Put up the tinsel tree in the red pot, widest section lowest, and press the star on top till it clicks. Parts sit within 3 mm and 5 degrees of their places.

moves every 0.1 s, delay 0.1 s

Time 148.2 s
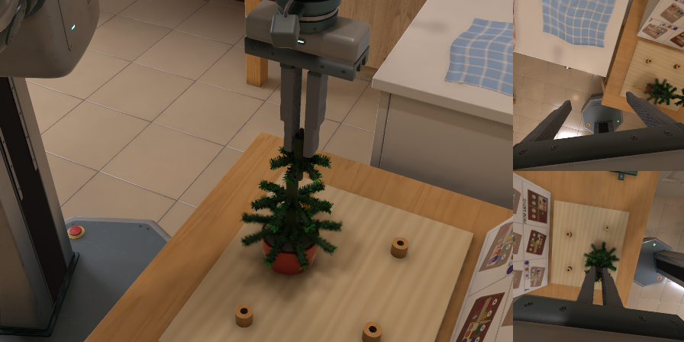C541 R510627408500600500411500546014e445527365 L538602483500600500494500400128e512550563

R497501504
hold
hold
hold
R499500501
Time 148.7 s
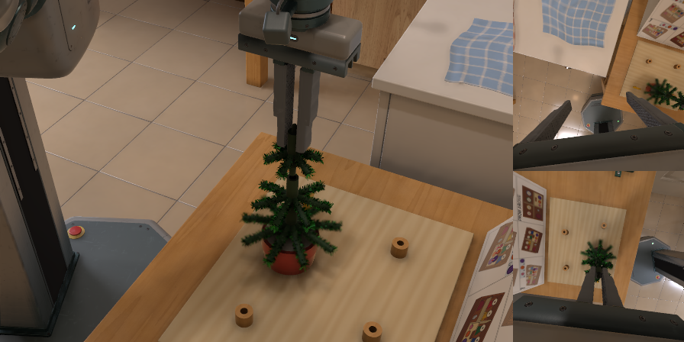C541 R510628409500600500411499546014e445527365 L538602483500600500494500400128e512550563

R499502501
R499504501
R499505502
R499505502
R499505501
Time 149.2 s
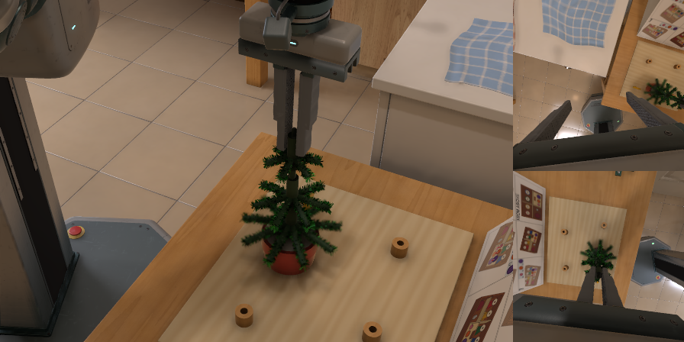C541 R510630409499600500411499546014e446528365 L538602483500600500494500400128e512550563

R499505501
R499506501
R499506501
R499506501
R499505501
